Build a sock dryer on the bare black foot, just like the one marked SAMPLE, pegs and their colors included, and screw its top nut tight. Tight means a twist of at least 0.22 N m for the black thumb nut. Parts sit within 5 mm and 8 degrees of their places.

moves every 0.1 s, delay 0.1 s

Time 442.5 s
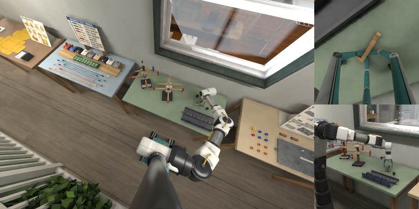C567 R627789373500600501488500599019t500483700i514508700m488508700e615681287

Rt500529487i465480482m532480482
Rt500540480i457474473m541474472
Rt500539481i466474478m534473476
Rt500536483i463474475m537473474
hold
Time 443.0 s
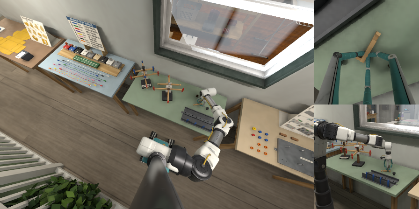C567 R627789373500600500488500599007t500487698i504507696m497507697e615681287

hold
hold
hold
R499497499
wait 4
R498493499e501495502
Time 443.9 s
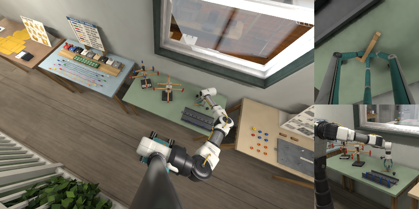C567 R627789373500600501488500599007t500487698i504507696m497507697e615681287

R498486499500500501500
R495475500500499502500
R490466500500496505500
R476460501501489512500
R461456502503482519500
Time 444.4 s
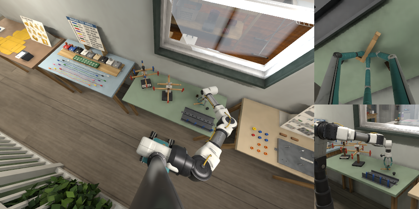C567 R625782373498600501486499599007t500487698i504507696m497507697e618677286

R449454504505477525500
R443454505507474528500e503492499
R441455505509474530500e500496501
R440455505511474531500e497500503
R439455505513475531500e496504503
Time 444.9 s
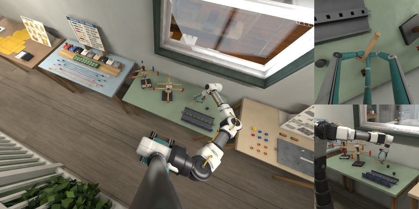C567 R604765375465594502459483590007t500487698i504507696m497507697e621673284

R439456505515476530500e494508504
R438456505518477530500e493511504
R438457505520478530500
R438457505521480530500
R438458505522482530500
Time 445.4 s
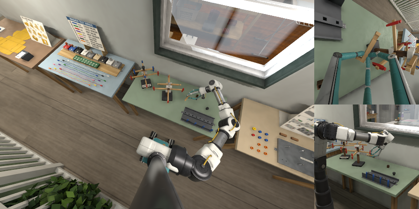C567 R578747377430571503448446567007t500487698i504507696m497507697e620675284

R437458505524484530500
R437459504525485530500e484524505
R436459504527487530500e482526505
R436459505528490530500e479528506
R436459506528492530500e475530506
